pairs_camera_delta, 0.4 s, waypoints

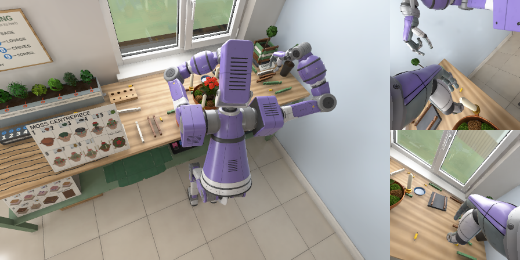R 476 -382 1230, -9 52 85, -30 -83 48, 22, tips 15 21 124, 15 73 125, 6 43 74, -10 40 66. L 235 -282 1231, -9 53 84, -98 8 -16, 38, tips 15 -20 124, 24 -73 126, 7 -74 126, -10 -41 66. Base. Camera 1947, 9 -53 -84

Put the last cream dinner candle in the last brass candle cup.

R: position x=+0 y=+0 z=+0 grip=-1 thumb thumb_x=+0 thumb_y=+0 thumb_z=+0 index index_x=+0 index_y=+0 index_z=+0 middle middle_x=+0 middle_y=+0 middle_z=+0 ring ring_x=+0 ring_y=+0 ring_z=-1 | L: position x=+63 y=+11 z=-27 grip=+22 thumb thumb_x=+0 thumb_y=+11 thumb_z=+0 index index_x=-1 index_y=-11 index_z=+0 middle middle_x=+0 middle_y=-11 middle_z=+0 ring ring_x=+0 ring_y=+0 ring_z=+0 | base forward=+0 left=+0 turn_left=+0.0
